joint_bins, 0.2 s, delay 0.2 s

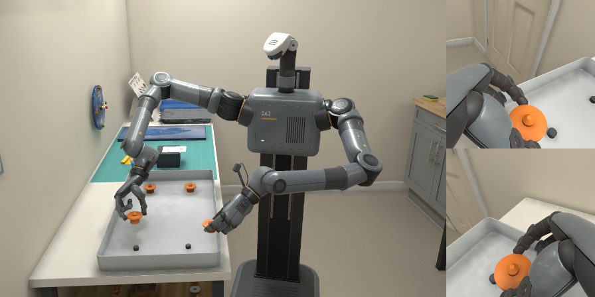R joints 89 111 -117 104 -121 16 -68, 545 -460 96, 51 44 -74, 57 -82 -9, 32, tips 17 10 124, 26 74 125, 6 44 70, -13 41 63. L joints 60 27 -58 83 -126 44 -103, 567 -182 100, -13 -68 -72, -99 8 11, 32, tips 16 -11 123, 26 -74 125, 6 -44 70, -13 -41 62. Torso joints 604. Base. Camera 1657 70 764, -92 -19 -34, -20 98 0

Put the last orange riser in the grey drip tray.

119 109 135 117 113 130 150 47 128 128 128 128 128 128 128 128 128 128 128 128 131 110 124 106 123 121 129 46 128 128 128 128 128 128 128 128 128 128 128 128 128 128 128 128
